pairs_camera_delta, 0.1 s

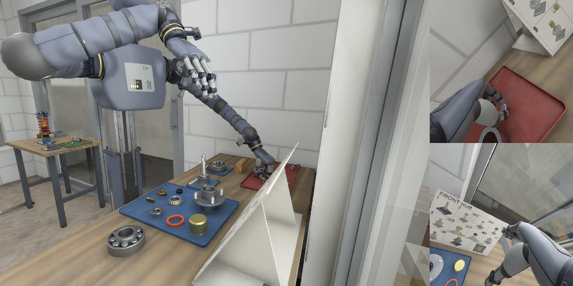R -49 -124 527, -2 97 24, 74 17 -64, 96, tips 15 -12 123, 21 106 124, 4 106 125, -13 107 122, -28 104 102. L 231 164 988, -2 97 24, -72 -18 67, 3, tips 15 -34 125, 15 -61 126, 7 -44 70, -10 -40 62, -21 -40 56. Base. Camera 426, 2 -97 -24

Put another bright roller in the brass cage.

R: position x=+0 y=+0 z=+0 | L: position x=-1 y=-10 z=-2 grip=-3 thumb thumb_x=+1 thumb_y=-7 thumb_z=-2 index index_x=+1 index_y=+7 index_z=-2 middle middle_x=+0 middle_y=+0 middle_z=-2 ring ring_x=+0 ring_y=-1 ring_z=-2 little little_x=+0 little_y=-1 little_z=-1 | base forward=+0 left=+0 turn_left=+0.0
